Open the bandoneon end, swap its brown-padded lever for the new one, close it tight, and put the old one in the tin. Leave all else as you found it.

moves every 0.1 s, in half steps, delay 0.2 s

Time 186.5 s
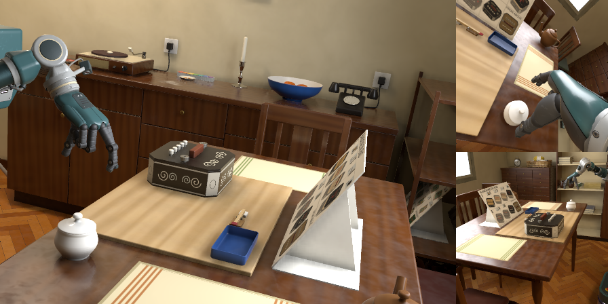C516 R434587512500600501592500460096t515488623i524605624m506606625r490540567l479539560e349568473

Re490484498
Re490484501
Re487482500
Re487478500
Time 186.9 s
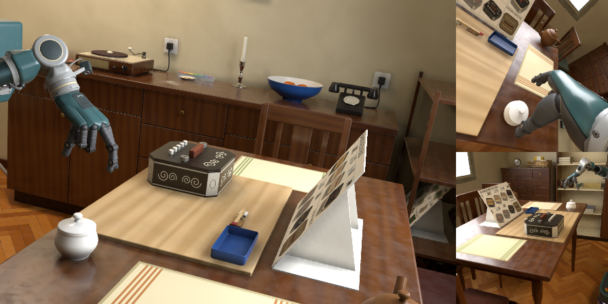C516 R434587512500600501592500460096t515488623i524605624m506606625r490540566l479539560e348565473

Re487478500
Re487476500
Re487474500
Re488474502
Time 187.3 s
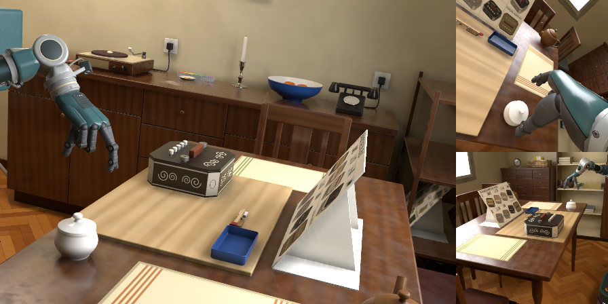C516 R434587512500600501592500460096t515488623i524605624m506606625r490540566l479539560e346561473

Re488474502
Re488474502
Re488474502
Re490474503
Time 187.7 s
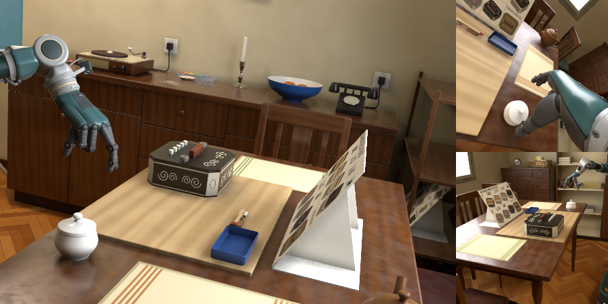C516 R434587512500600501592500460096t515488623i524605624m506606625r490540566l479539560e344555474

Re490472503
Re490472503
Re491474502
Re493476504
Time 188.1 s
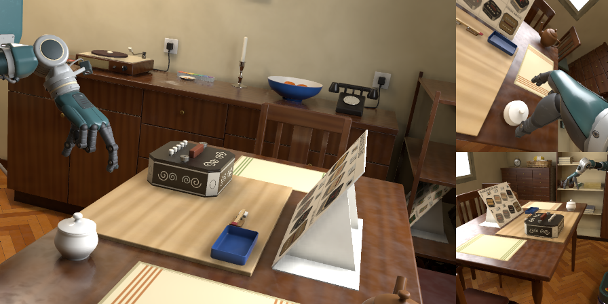C516 R434587512500600501592500460096t515488623i524605624m506606625r490540566l479539560e342549474

Re493478504
Re494480502
Re494484502
Re496486501
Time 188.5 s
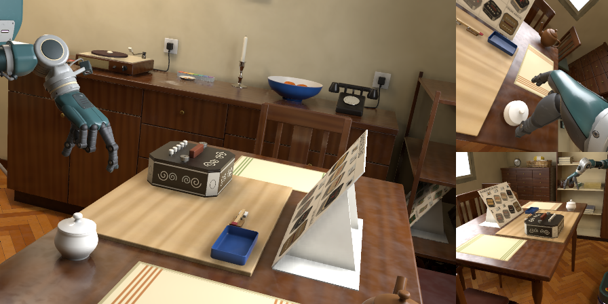C516 R434587512500600501592500460096t515488623i524605624m506606625r490540566l479539560e341544475

Re496488501
hold
R498496501e497492500
hold
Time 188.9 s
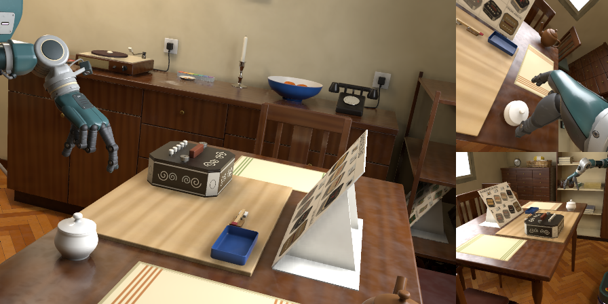C516 R434587512500600501592500460096t515488623i524605624m506606625r490540566l479539560e340541476

hold
hold
B500501500
B501507500
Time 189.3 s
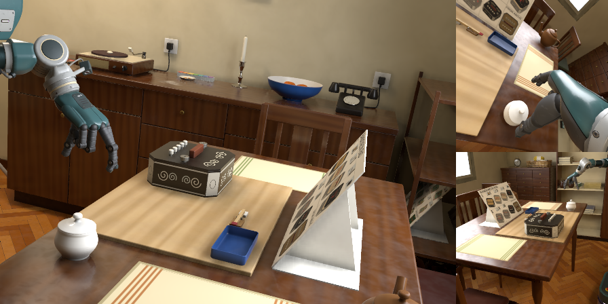C516 R434587512500600501592500460096t515488623i524605624m506606625r490540566l479539560e340540476

B503517500
R501498507 B504528499
B506538499
B507546499
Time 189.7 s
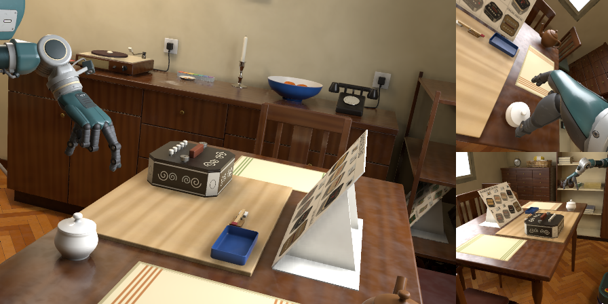C516 R436587515500600501592500460096t515488623i524605624m506606625r490540566l479539560e342540478

B508553499
B509558499
B510563499
B510566499
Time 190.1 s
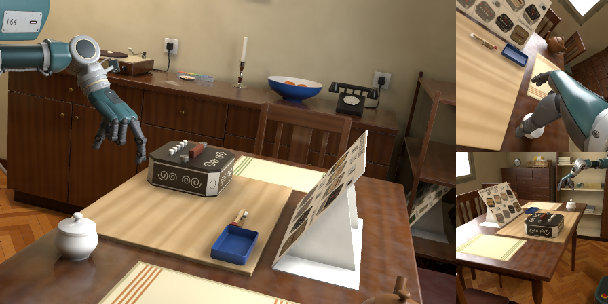C516 R447587533500600501591500460096t515488623i524605624m506606625r490540566l479539560e352540495

B510568499
B510568499
B510567499
B510564499
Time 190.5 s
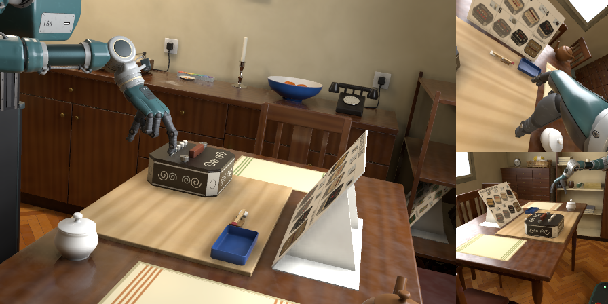C516 R463587557500600501591500459096t515488623i524605624m506606625r490540566l479539560e367540518

B509559499
B508553499
B507546499
B506538499
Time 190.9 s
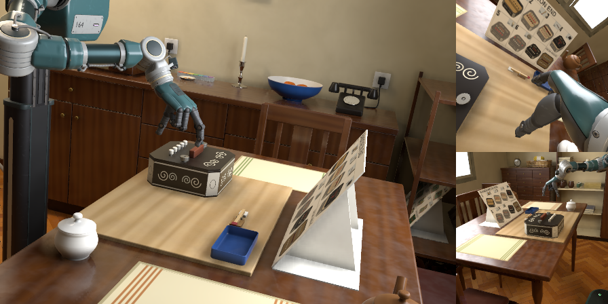C516 R477587580500600501591500459096t515488623i524605624m506606625r490540566l479539560e381540542

B505529499
B503519499
B501509500
hold
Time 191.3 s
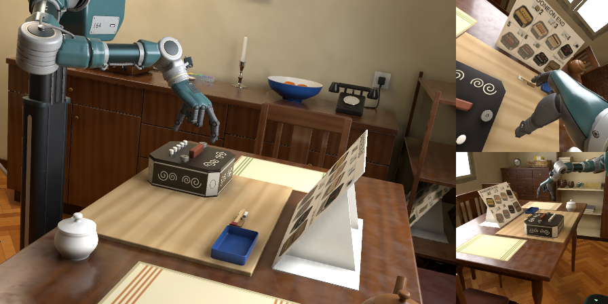C516 R485587592500600501591500459096t515488623i524605624m506606625r490540566l479539560e390540556

hold
hold
hold
hold
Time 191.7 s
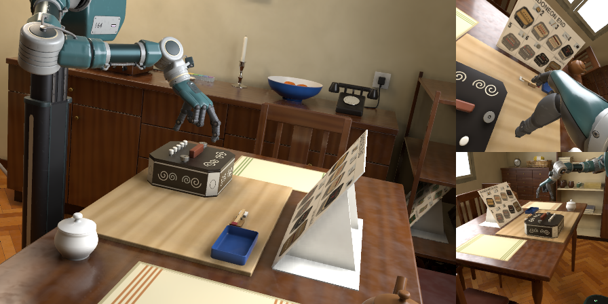C516 R486587593500600501591500459096t515488623i524605624m506606625r490540566l479539560e391540558

hold
hold
hold
hold
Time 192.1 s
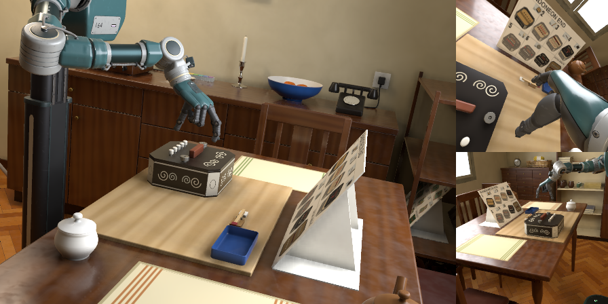C516 R486587593500600501591500459096t515488623i524605624m506606625r490540566l479539560e392540558

R500500506502500499500
R501502510506502498500
R504502515512506498500e499498498
R506504519517508496500e500494497
R506506526523510493500e497494497
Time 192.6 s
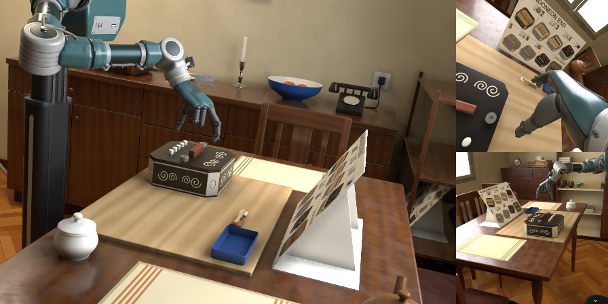C516 R486587594501600503591500458096t515488623i524605624m506606625r490540566l479539560e391540558

R506508532529512494500e496496498
R508504535535516494500e497494497
R509504539542518494500e497494497
R512502542547522494500e496492495
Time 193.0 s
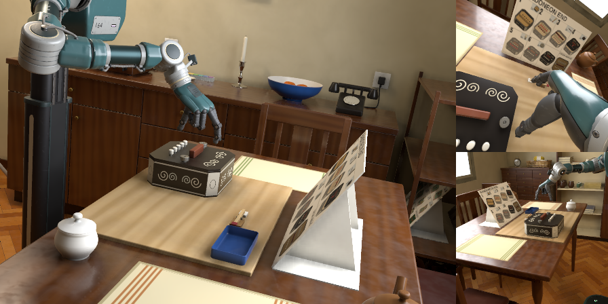C516 R488588599505598520588505452096t515488623i524605624m506606625r490540566l479539560e392539558

R515498542554526496500e496492495
R515494542560530497500e495492497
R515488542564534498500e493492495
R517484538571538500500e493492495
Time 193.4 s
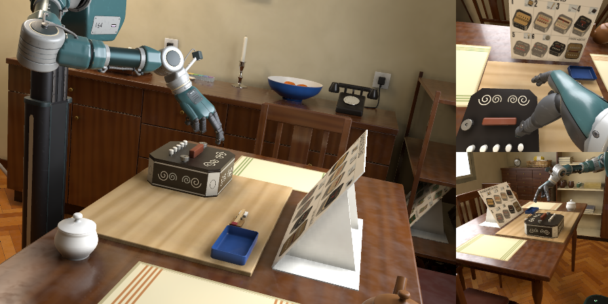C516 R491588609514585550579521443096t515488623i524605624m506606625r490540566l479539560e391538557

R518476534576542504500e493492495
R522468529583544506500e495492497
R525460526590548508500e495494497
R527452519599550508500e496496498
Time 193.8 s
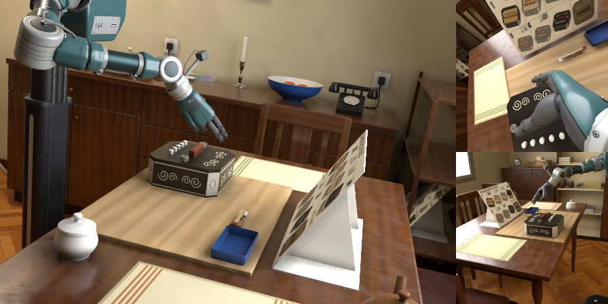C516 R496584618533550580562552442096t515488623i524605624m506606625r490540566l479539560e390536557

R526444515607548509500e496500498
R526438509611544508500e496506501
R522434505613542507500e498512504
R520430502613540504500e501518507
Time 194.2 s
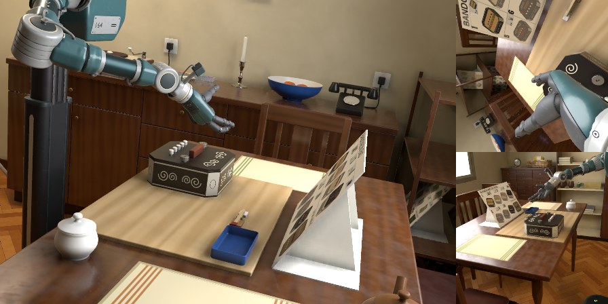C516 R503571622561492579542588476096t515488623i524605624m506606625r490540566l479539560e390536556

R512432498613538501500e502526512
R508438488615538500500e503534516
R505448475618540500500e503540519
R501466457620542503500e504540520
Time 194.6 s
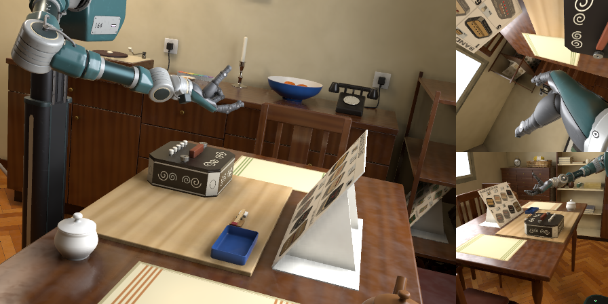C516 R508556618580447529540582540096t515488623i524605624m506606625r490540566l479539560e390540558

R496490446623544506500e505538522
R492516441627546508500e508538522
R486540444628546509500e511534522
R481556453627546508500e512528521
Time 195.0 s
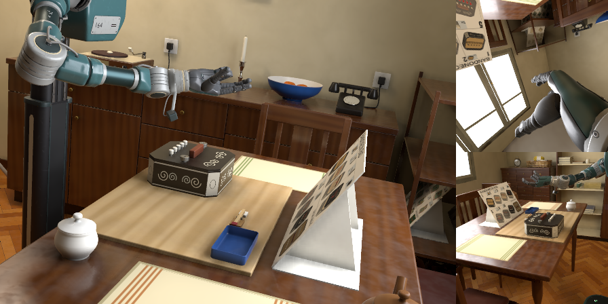C516 R509549606579458455558527577096t515488623i524605624m506606625r490540566l479539560e391547562

R476564465621548507500e514524520
R472564482612548505500e515520518
R469562497602548503500e516516516
R467556507591548502500e517512514
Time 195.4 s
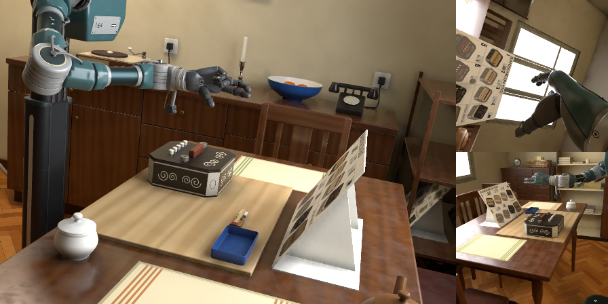C516 R504564593556526422582468548096t515488623i524605624m506606625r490540566l479539560e393553566

R465550514581548503500e516512513
R463544521572548505500e513510512
R461538525564546504500e513510512
R462532527555544506500e512508511
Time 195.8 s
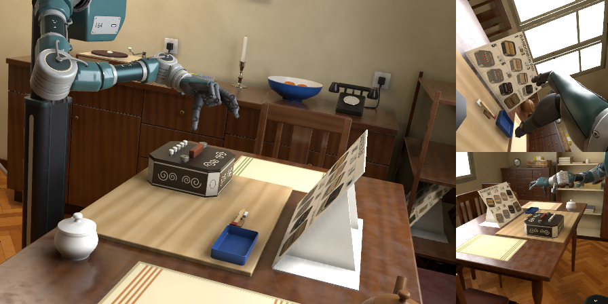C516 R496579594530577443589456489096t515488623i524605624m506606625r490540566l479539560e396557569

R464528525546540508500e512508511
R465522527539538509500e511506509
R467518526533534508500e509506508
R470512523528530508500e508504506
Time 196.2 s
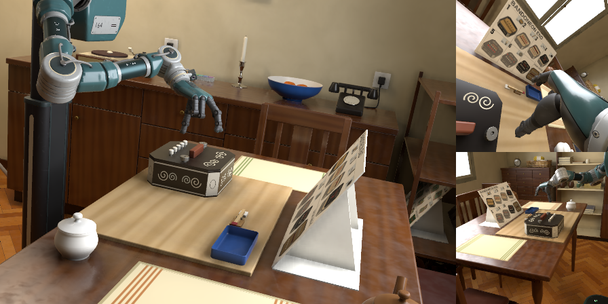C516 R487587600513596474580475445096t515488623i524605624m506606625r490540566l479539560e399559572

R474510519522526508500e507504505
R479506515516520507500e505502503
R483504514512516505500e503502503
R488502510508510504500e503500503
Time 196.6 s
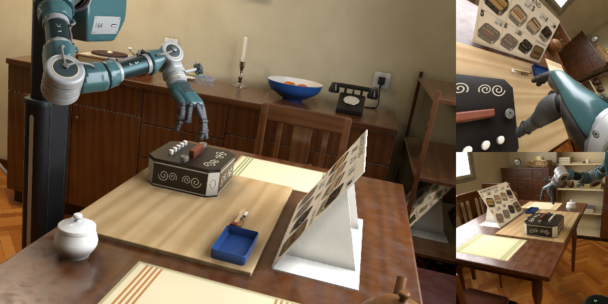C516 R481590605503600494565493425096t515488623i524605624m506606625r490540566l479539560e400560573

R492502506504506502500
hold
hold
R500498503
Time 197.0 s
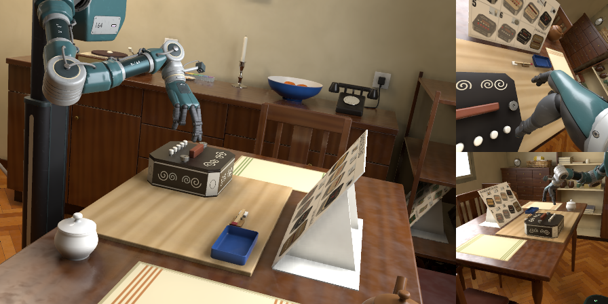C516 R478591607500600500559500419096t515488623i524605624m506606625r490540566l479539560e401560574

hold
hold
hold
R498498504
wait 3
R498522504t500505501i500491501m500494500
R498544504498500501500t500511501i500486501m500489500
R498548504t500511501i500486500m500488500
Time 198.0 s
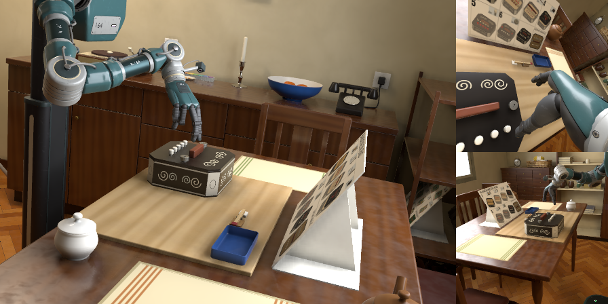C516 R478591608500600500559500419096t515488623i524605624m506606625r490540566l479539560e401560574

R500538503t500512500i500489500m500488500
R500524503t500512500i500488500m500488500
R498514501t500513500i500487500m500488500
Rt500513500i500488500m500488500
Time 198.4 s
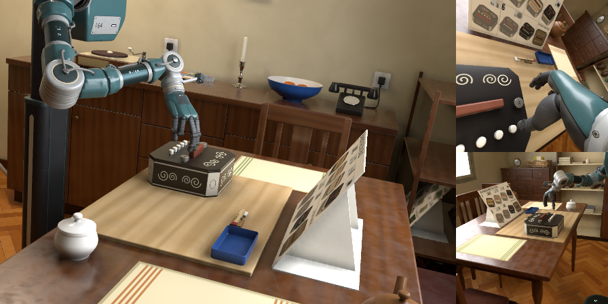C516 R478600608499600500559500419076t515500624i524589625m506593625r490540566l479539560e399563576

R497502503t500511500i500495500m500488500
Rt500509500i500495500m500495500
Rt500502500m500495500
R500498503t500503500
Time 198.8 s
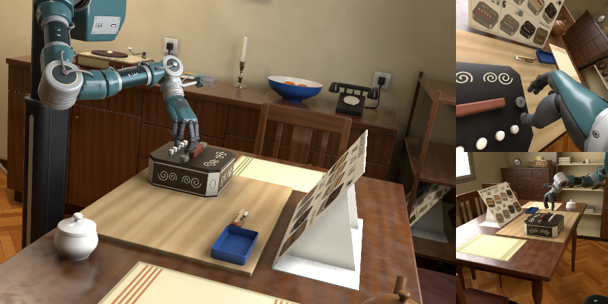C516 R478602608500600500559500419046t515516624i524575625m506578625r490540566l479539560e398564576

Ri500498500l500500499
R501500502t500501500i501500500
R507506505t500505499i500498499m500497499
R512512505t500501500i500501500m500499500
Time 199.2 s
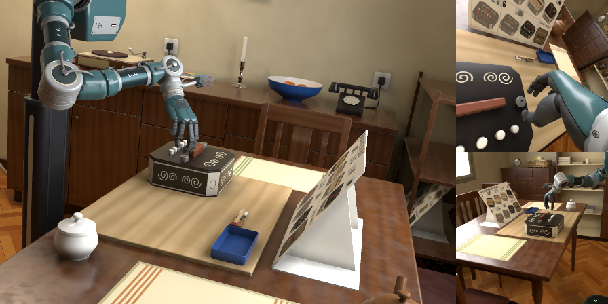C516 R478602608500600500559500419037t515521624i524572625m506573625r490540566l479539560e398564576

R508520504499498498500
R503522503e496500498
R498522501
R498518501t500502500i500497500m500497500
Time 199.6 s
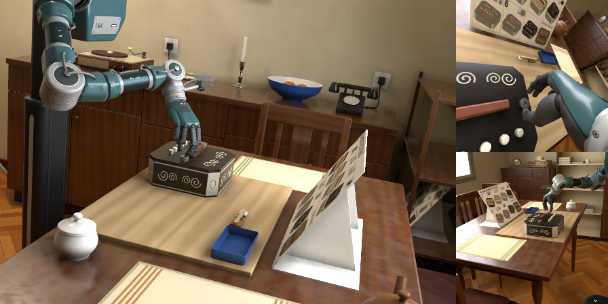C516 R479606608500600500559500419035t515522624i524572625m506572625r490540566l479539559e399565577

R498514504t500505500i500495500m500495500
R500508503m500495500
R500504503t500504500i500495500m500495500
Rt500504500i500495500m500495500
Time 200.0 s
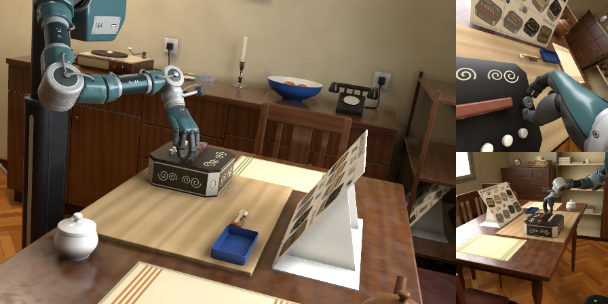C516 R479609608500600500559500419029t515525624i524569625m506568625r490540566l479539559e398565577

Rt500499500i500495500m500495500
Ri500495500m500495500
Ri500495500m500495500
Ri500495500m500495500
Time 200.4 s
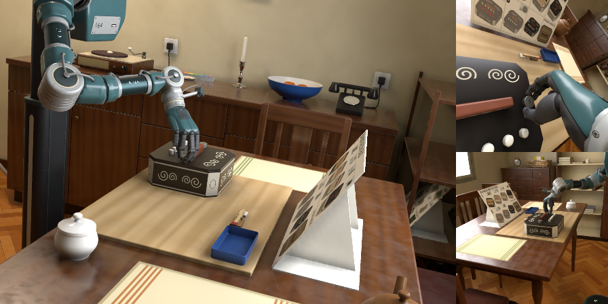C516 R479610608500600500559500419022t515526625i524563625m506562625r490540566l479539559e398565578

Rt500502500i500499500m500499500
Rt501509498i499496498m500497498r500500499
Rt501516496i498493497m500494496r500500497l500500497
Rt502519494i498490496m500491495l501500497
Rt502517495r500500497
Rt502517495r500500497l501501498
R500498503500496500500i498490497l500500498
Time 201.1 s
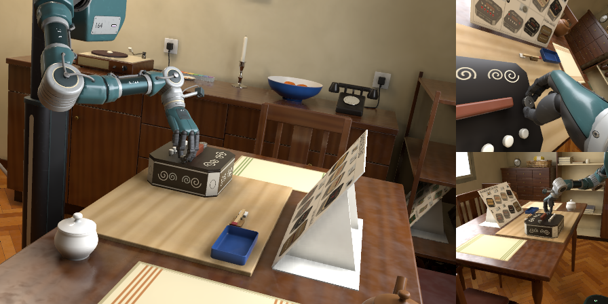C516 R479610608500600500559500419017t515528624i524560625m506559625r490540563l479539557e398565578

R500498503500470500500r500500497l500500498
R500498503500440500500r500500497l500500498
R500498503500414500500t501512498i499493498m499494498l500501498e454444439
R500500503501396502500t501513497i499492497r500501497l500501498
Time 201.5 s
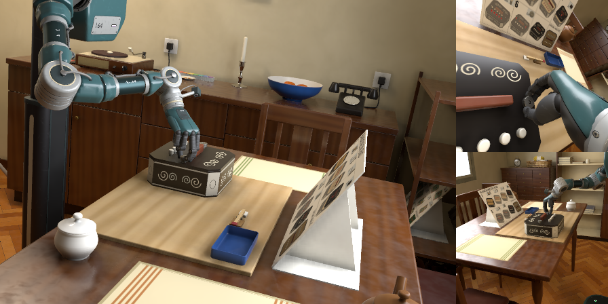C516 R480610608500600499571500429017t515528624i524560625m506559625r490540560l479539554e396564576

R497500503501392502500t501515496i499491497m500493497l500501498
R497500503501396502500t501518495i498489497m500492497
R497500503500406500500t501517495i498489496r500501499l500501499
R496500501502420499500m499491496
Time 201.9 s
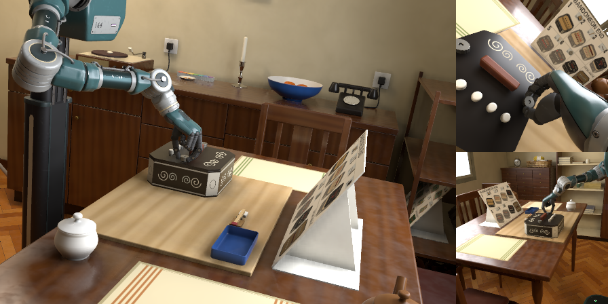C516 R480610608500600499600500496017t515528624i524561625m506559625r490541557l478541552e388551564

R496500501502450499500r499502499e511460483
R497500500
hold
R497500500500500503500
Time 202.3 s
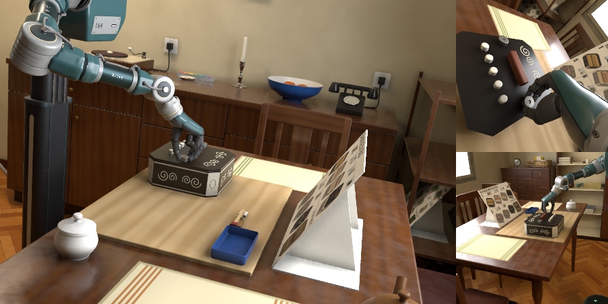C516 R480610609501600500590499543016t515528624i524561625m506559625r490542556l478542551e388540558

hold
hold
R497500503498472501500
R500500503498442501500
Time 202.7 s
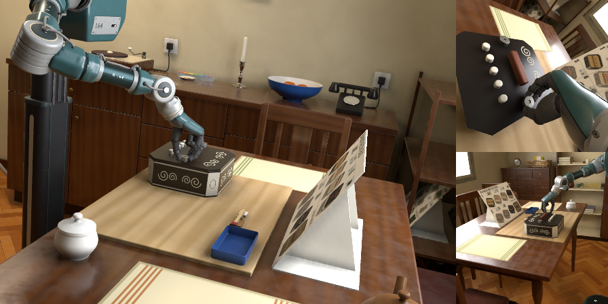C516 R480610609500600500590500543016t515528624i524561625m506559625r490542556l478542551e389540558

R501500502498430501500
R500500500498428501500
R500500500500426503500
R500500500500414503500t499517495m500493497
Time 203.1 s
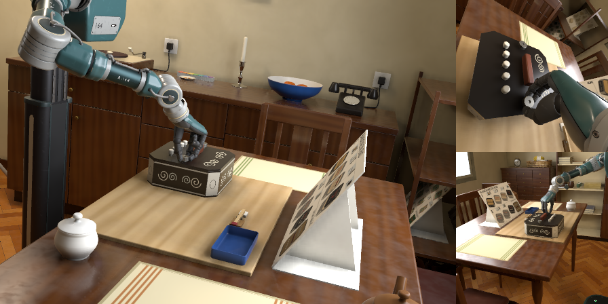C516 R480610609501600499566500575016t516528624i524561625m506558625r490542556l478542551e393536557

R500500500501398502500
R500498500501400502500
R500498500498416501500
R500498500498448501500
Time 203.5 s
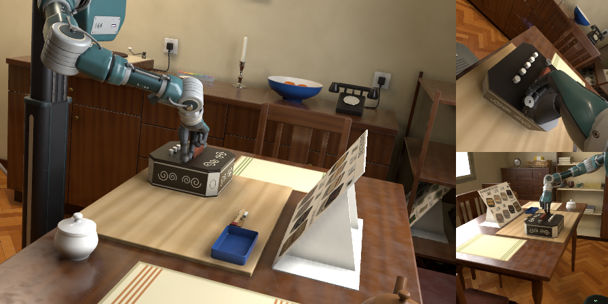C516 R480609609501600500506500600016t516529624i524561625m506558625r490542556l478542551e405539562

hold
R500498497498496501500
hold
R502500499498498501500t498516495i498488496m500491496
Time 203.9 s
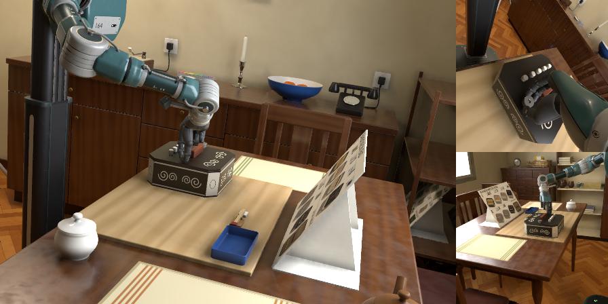C516 R480609609501600500475500597016t516529624i524562625m506559625r490542556l478542551e414540567

R500500500498476501500e523492512
R500498503498446501500
R500498503497416500500
R500498503497396500500
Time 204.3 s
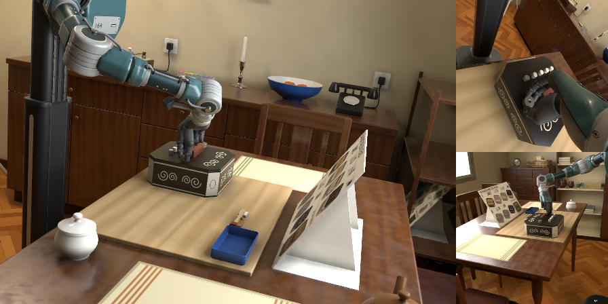C516 R480609609500600500463500593016t514529624i524561625m506559625r490542556l478542551e416539568

R500498503498388501500e572482554
R501498502498388501500t500513496i498490497m500492497
R501498502498400501500t500506499i499496499m500497499
R503498503497416503500t500499500i500500499m499500500
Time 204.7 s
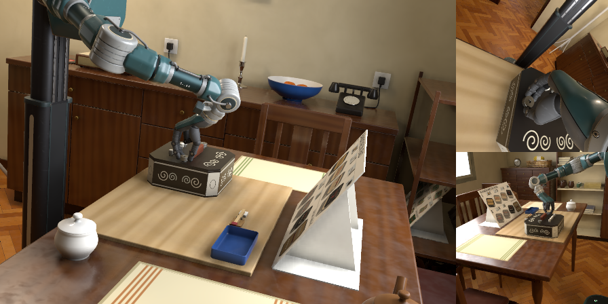C516 R479609609501600501410501543016t514529624i524562625m506559625r490542556l478542551e429537577

R503498503497446503500i500501500m500501500
R501498502497478500500t500498500i500501500m500501500
Rt500497500i500501500m500502500
Rt500495500i500503499m500505499
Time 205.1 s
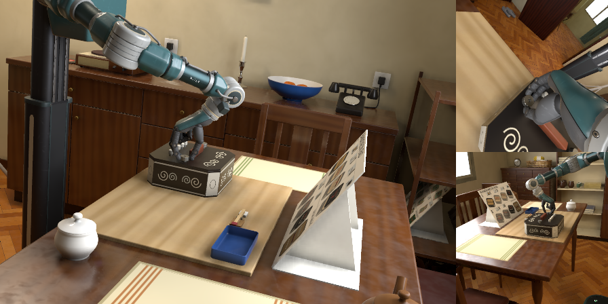C516 R480609610500600501400500493020t515528624i525565626m506561626r490542556l478542551e436535583

Ri499504499m500509499r500498503l500499501
Rt500498500i499504499m500509499r500498506l501498505
R500498503500502500500i499502500m500504500r500499505l500499504
R497498503500526500500r500500503l501498504e496498495
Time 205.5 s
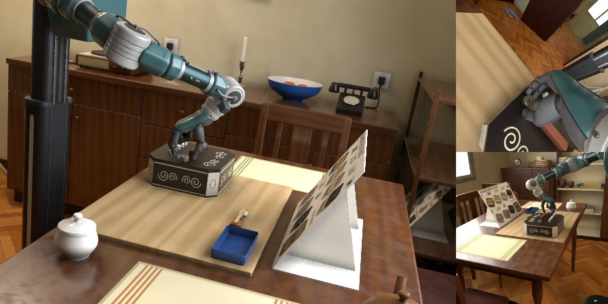C516 R480609609500600500400500493030t515524624i524569625m506568625r490541557l478541552e436534583

R496498501500558500500m500498500r500500502l501498503
R497498500500588500500i500499500m500499500r500500502l501499503
R498498501500608500500r500500502
R500494503500618500500r500500502e439512449
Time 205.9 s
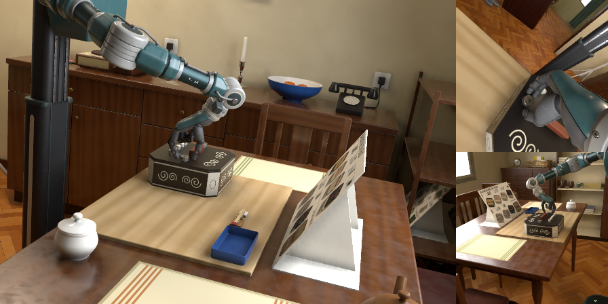C516 R480609609500600500402500522031t515524624i524570625m506570625r490540562l479538557e434535582

R500492503500620497500r500500502l500500501
R500492503500620497500r500500502l500500501
R498494501502620499500e404504442
R498496501502618499500
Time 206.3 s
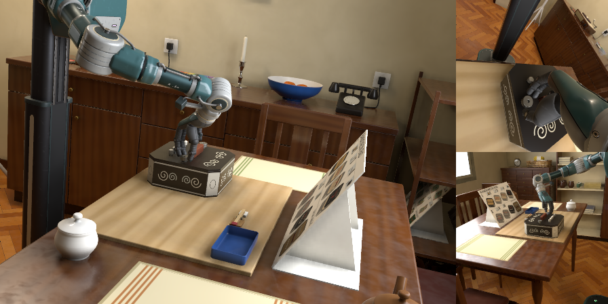C516 R480608609500600499453501588031t515524624i524569625m506570625r490541565l479539559e422538571

R501496502500616497500
R503500503500604497500m499501501
R501500504500588497500e445482476
R498500504500578497500
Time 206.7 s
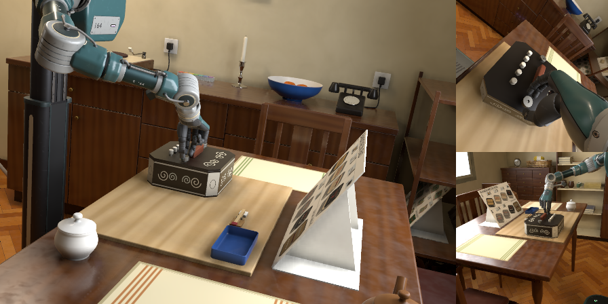C516 R480607608499600499537501593030t515524624i524569625m506569625r490541566l479539559e402538560

R498500504500574497500e456514495
R497502505502576499500e452554512
R497502503500578500500e451578526
R498502501499582498500e460584536
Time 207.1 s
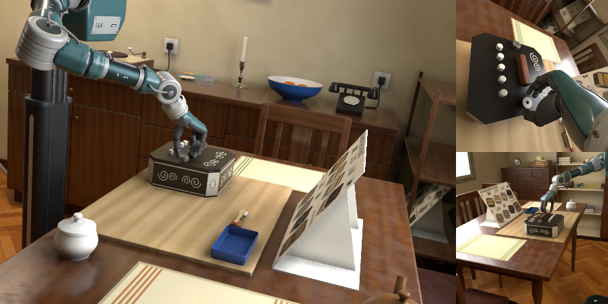C516 R480608609500600500582500557031t515524624i524569625m506570625r490541566l479539559e392537557

R498504501499592498500
R498506501499600498500t500502500i500498500m500497500
R498506501497610500500t500504501i500496501m500495500
R498504501497614500500m500495500
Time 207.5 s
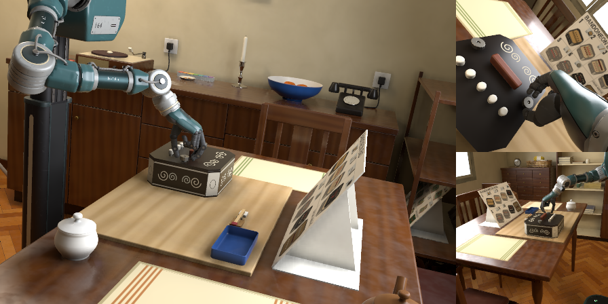C516 R480609609500600501600500497031t515524624i524569625m506570625r490541566l479539559e384553564

R497502503497604500500t500501500i500495500m500495500
R497502503498584501500t501499500i500493500m500495500e546546563
R497502503498548501500i500493500m500495500
R497500503498518501500t501499500i500494500m500495500
